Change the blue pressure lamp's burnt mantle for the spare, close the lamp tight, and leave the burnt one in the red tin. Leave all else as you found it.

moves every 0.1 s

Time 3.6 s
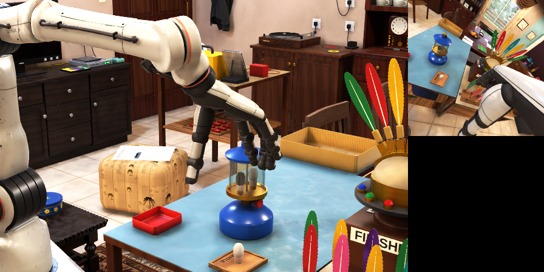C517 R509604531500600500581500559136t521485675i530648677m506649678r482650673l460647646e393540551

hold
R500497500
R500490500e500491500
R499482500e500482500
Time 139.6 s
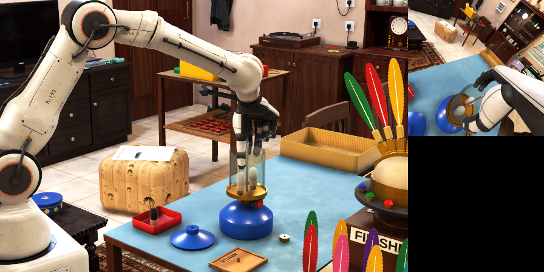C517 R528638650500600501531500595094t521507677i534623678m509622678r485560580l469559572e437539572

R499502499
R499503499
R500503499
R500503499
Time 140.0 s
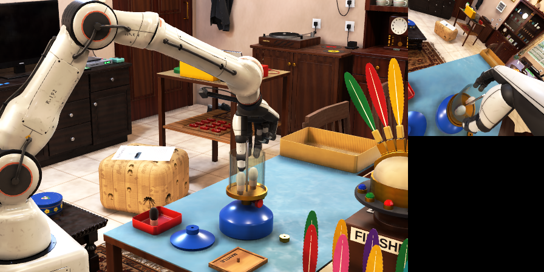C517 R528639650500600501531500595094t521507677i534623678m509622678r485560580l469559572e437539572

R499503499
R499502499
R499502499
R499504499
R499498499
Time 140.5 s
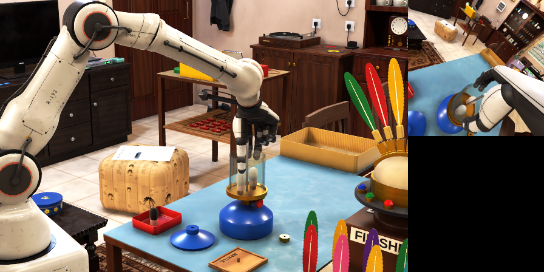C517 R528641650500600501531499595094t521507677i534623678m509622678r485560580l469559572e438539572

R499498499
hold
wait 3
Rt500510500i500495500m500495500
R499499499500499500500t500502500i500499500m500499500
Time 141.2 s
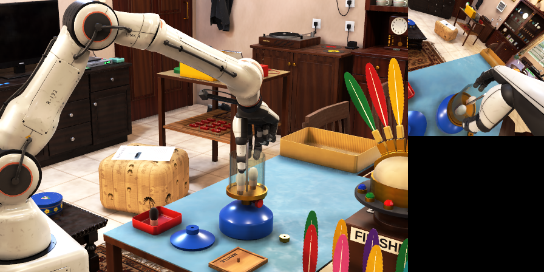C517 R528641649500600500531500595094t521507677i534623678m509622678r485560580l469559572e438539572

Rt500499500i500501500m500501500
R500497499t500499500i500502500m500502500
R499488499t500499500i500502500m500502500
R499477500t500498500i500503500m500503500
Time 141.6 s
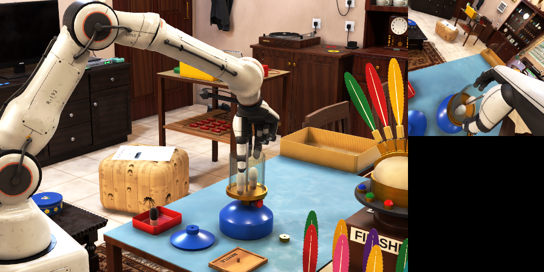C517 R528640649500600500530500595098t521505677i534625678m509624678r485560580l469559572e437539572

R499465500t500493500i500508500m500509500r500499502l501498503
R500460499500501500500t500491500i500511500m500511500r501496505l501497504
R500465499t500494500r500498508l501497508
R499477499t500499500i500503500r500499506
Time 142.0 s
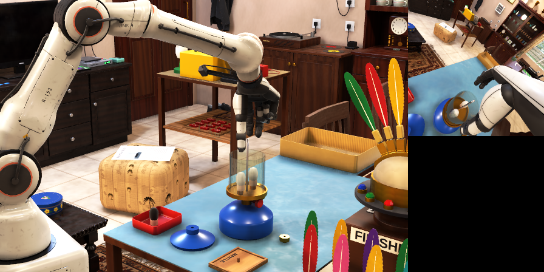C517 R528623649500600501531499595119t521496677i534636678m509635678r486557586l469556578e434536570

R500488500l501499505
Rr500500503
Rr500500503l500500503
Rr500500503l500500502
